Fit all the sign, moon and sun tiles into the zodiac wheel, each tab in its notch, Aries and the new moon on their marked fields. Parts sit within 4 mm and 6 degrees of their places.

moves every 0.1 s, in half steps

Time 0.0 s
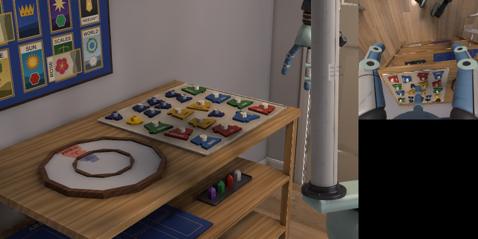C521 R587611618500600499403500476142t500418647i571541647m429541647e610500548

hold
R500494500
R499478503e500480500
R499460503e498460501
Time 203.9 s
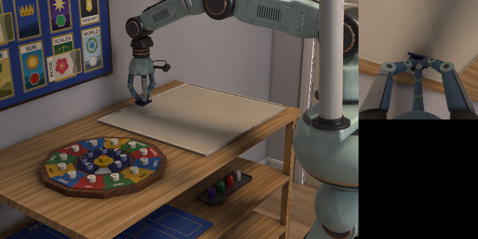C521 R465655702500600500426500432014t500485646i514508646m487507646e530560655

R480476388500524500500
R477490380500526500500
R477498380500524500500
R479498379497524499500
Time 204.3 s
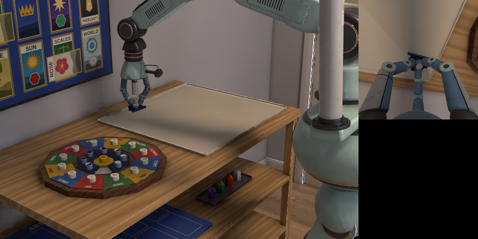C521 R460652677500600501415501447014t500485646i514508646m487507646e527545642

R478498377497526499500
R477500376500526500500
R478502377500526500500
R478500377498526501500
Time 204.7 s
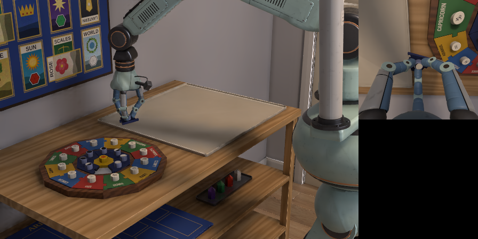C521 R456652650501600501406501465014t500485646i514508646m487507646e523538628

R476500378498526501500
R477498376497526499500
R478500377497526499500
R478500377500526500500
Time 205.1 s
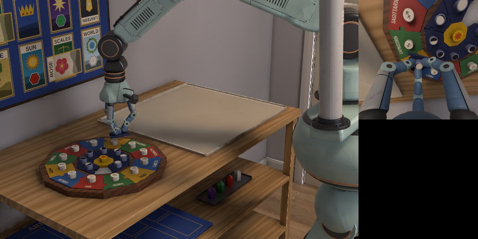C521 R451652622501600500401501484014t500485646i514508646m487507646e520537614

R477500380500526500500
R478502377498526501500
R480512388498522501500
R481518401498520501500
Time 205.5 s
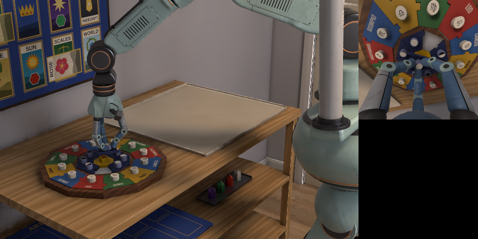C521 R446652597501600500400501503014t500485645i514508646m487507646e518540600

R488522435500514500500
R493524462500508500500
R498522485
R498514497
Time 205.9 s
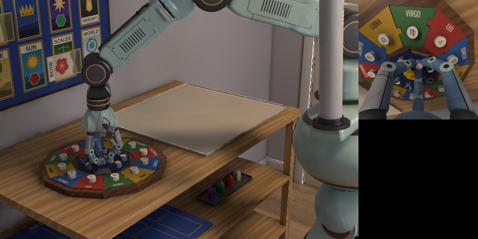C521 R444657587501600501400501510014t500485646i514508646m487507646e516546595

R500506500498500501500
R501502502
hold
hold
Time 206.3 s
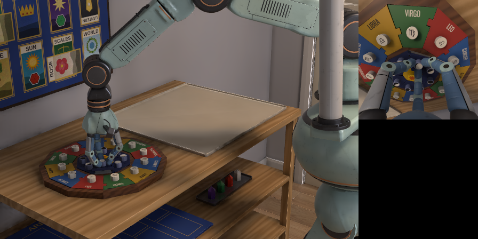C521 R445658587500600500401500510014t500485645i514508646m487507646e516546595

R500504500502502499500
R501508502503504501500
R501512502503504501500
R500514500
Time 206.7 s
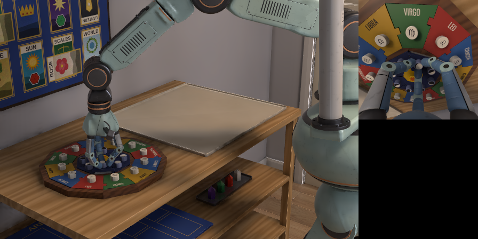C521 R445660587500600501401500512014t500485645i514508646m487507646e515547595

R500512500
R500510500
hold
Rm514491491
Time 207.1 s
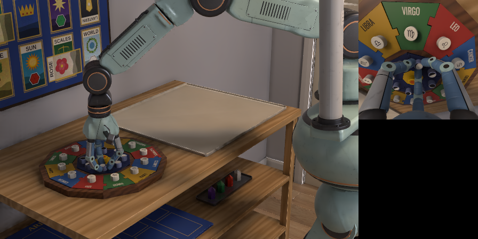C521 R445662587500600501401500512014t500485645i514508646m487507646e515549595

hold
hold
Rt500506497i493496496m507496496
Rt500501500i500500501m501500500
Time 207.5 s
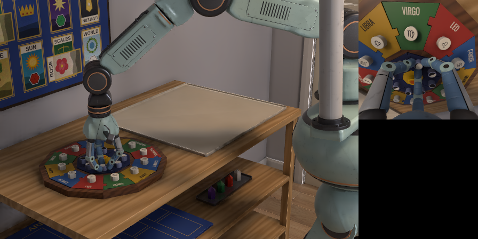C521 R445662587500600501401500512014t500485646i514508646m487507646e515549595

Rt500498500i502501500m498501500
Rt500496500i503502500m497502500
Rt500492500i506504500m493504500
Rt500493500i506504500m493504500
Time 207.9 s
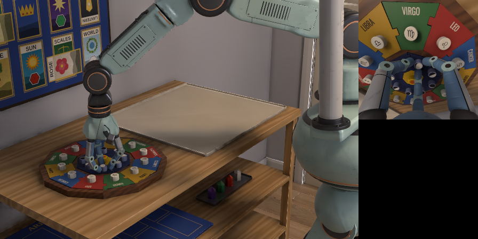C521 R445662587500600501401500512023t500480646i517510646m483509646e515549595

Ri504502500m495503500
Ri502501500
R500494500
R500484500
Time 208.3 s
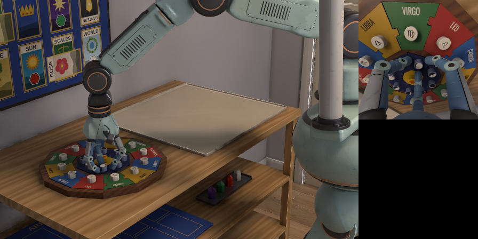C521 R445661587500600501401500512033t500476646i521512646m478512646e515548595

R506468499
R516452495
R533440489
R558434483
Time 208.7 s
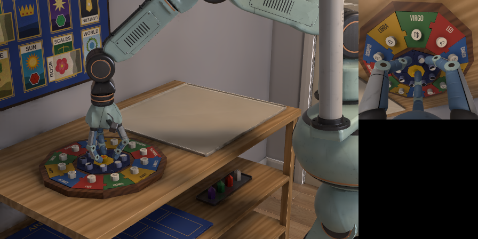C521 R448652586500600501401500512033t500476646i522512646m478512646e519538594

R578436477499500498500
R587448474
R592462473499500498500
R592472471
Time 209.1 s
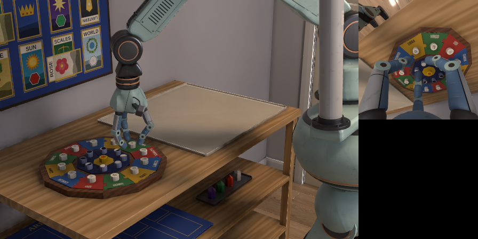C521 R467640581500600501401500512033t500476646i522512646m478512646e530519593

R586476472497500499500
R580478476
R560484484
R534492491
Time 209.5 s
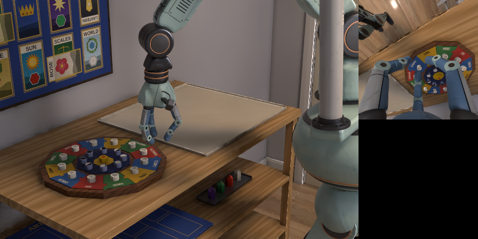C521 R484636576499600500401499512033t500476646i522512646m478512646e540508592

R513496494
hold
R500500500
hold
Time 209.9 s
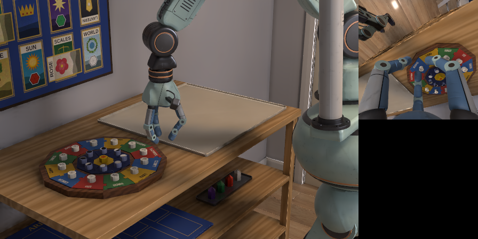C521 R485635575500600500401500512033t500476646i522512646m478512646e541507591

hold
hold
hold
hold
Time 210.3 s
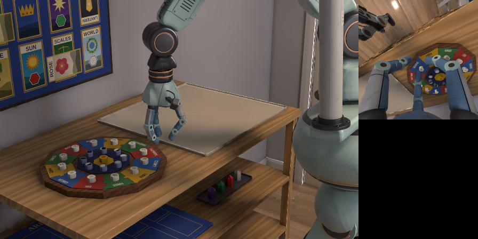C521 R485635575500600500401500512033t500476646i522512646m478512646e541507591

hold
hold
hold
hold
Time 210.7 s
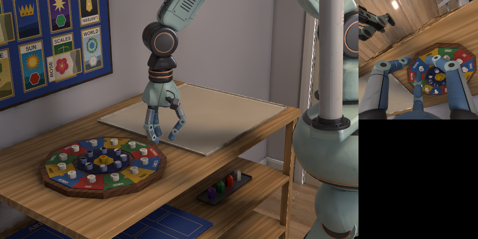C521 R485635575500600500401500512033t500476646i522512646m478512646e541507591

done
